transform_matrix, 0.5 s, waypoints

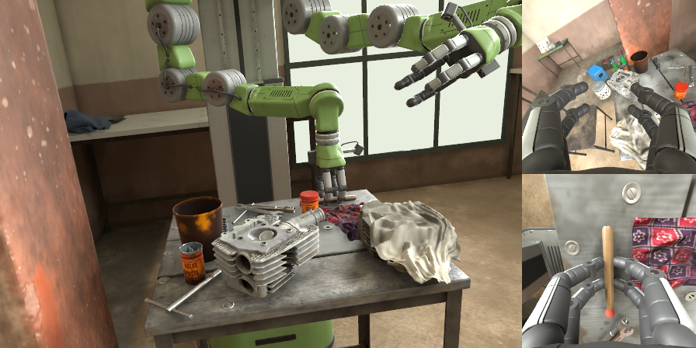R 380 169 14, 0 2 -100, 100 2 0, 9, tips 18 -12 146, 18 12 146, -18 12 146, -18 -12 146. L 686 237 321, 12 -91 -40, -90 7 -42, 60, tips 19 38 147, 18 -38 147, -18 -38 146, -18 38 146. Base. Camera 1329 -97 398, -95 9 -29, 12 99 -9
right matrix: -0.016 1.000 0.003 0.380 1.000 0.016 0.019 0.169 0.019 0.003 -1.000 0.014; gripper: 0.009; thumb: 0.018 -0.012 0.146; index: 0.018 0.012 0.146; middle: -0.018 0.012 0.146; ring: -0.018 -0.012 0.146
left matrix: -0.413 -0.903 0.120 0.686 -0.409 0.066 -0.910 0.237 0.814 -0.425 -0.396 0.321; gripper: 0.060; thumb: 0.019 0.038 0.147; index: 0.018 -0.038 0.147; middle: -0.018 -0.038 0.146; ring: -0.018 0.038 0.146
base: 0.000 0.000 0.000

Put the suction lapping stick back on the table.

right matrix: -0.016 1.000 0.002 0.380 1.000 0.016 0.020 0.169 0.020 0.003 -1.000 0.013; gripper: 0.019; thumb: 0.018 -0.018 0.145; index: 0.018 0.018 0.145; middle: -0.018 0.018 0.146; ring: -0.018 -0.018 0.146
left matrix: -0.413 -0.903 0.120 0.686 -0.410 0.067 -0.910 0.237 0.813 -0.424 -0.398 0.321; gripper: 0.061; index: 0.018 -0.038 0.146
